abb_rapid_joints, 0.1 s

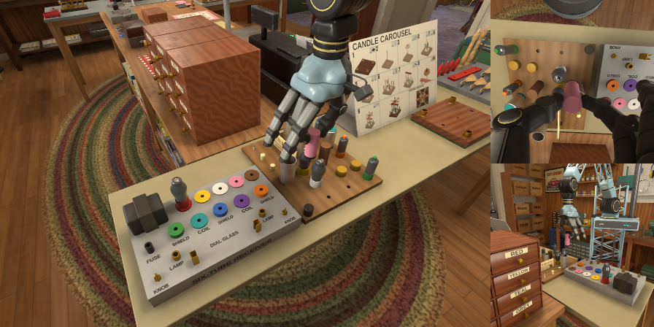R joints 37 23 14 119 -8 39 -83, 560 -239 202, 1 0 -100, 43 90 0, 21, tips 0 -23 174, 30 102 174, 0 21 177, -30 102 174. Torso joints 506. Camera 398 239 560, 44 -59 -68, -82 -58 -3
MoveAbsJ [37.4,22.9,13.9,118.8,-8.2,38.7,-83.0], vmax, fine, tool0;
g_MoveTo 21.2;
Set_thumb [0.0,-23.3,174.3];
Set_index [30.3,101.9,173.5];
Set_middle [0.0,21.2,176.9];
Set_ring [-30.3,101.9,173.5];
Set_torso [506.0];

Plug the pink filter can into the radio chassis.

MoveAbsJ [30.9,26.2,11.8,115.4,-7.6,38.2,-70.7], vmax, fine, tool0;
g_MoveTo 6.5;
Set_thumb [0.0,9.7,157.5];
Set_index [30.3,100.5,174.2];
Set_middle [0.0,-29.2,145.6];
Set_ring [-30.3,100.5,174.2];
